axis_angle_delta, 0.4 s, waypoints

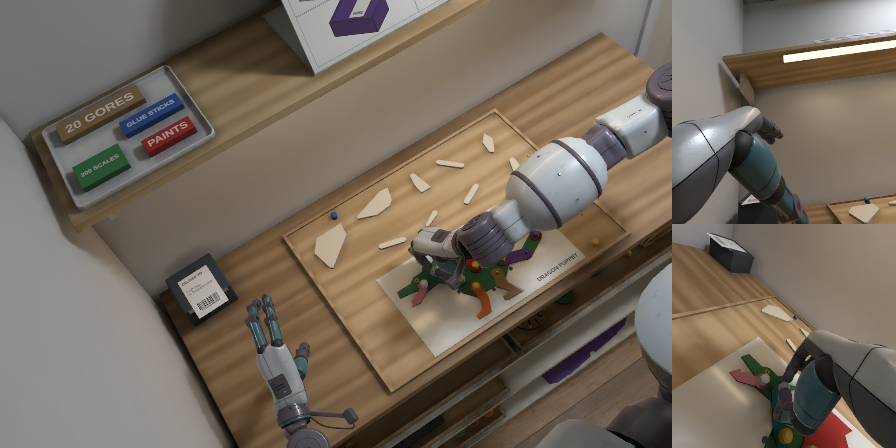R 591 -80 35, 1 0 -100, 100 8 1, 2, tips 24 41 133, 27 73 136, 9 54 86. L 661 269 170, 74 -54 -40, -52 -9 -85, 119, tips 22 14 152, 30 -130 154, 6 -130 154. Base. Camera 26 432 1402, 50 -27 -83, -65 -74 -16

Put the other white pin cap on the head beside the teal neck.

right position: 0.0 -0.1 -0.4; gripper: 0.1; thumb: 0.0 0.2 -0.1; index: 0.0 -0.2 -0.1; middle: 0.0 0.0 0.0
left position: 0.0 0.0 0.0; index: 0.0 0.0 0.0; middle: 0.0 0.0 0.0
base: 0.0 0.0 0.0
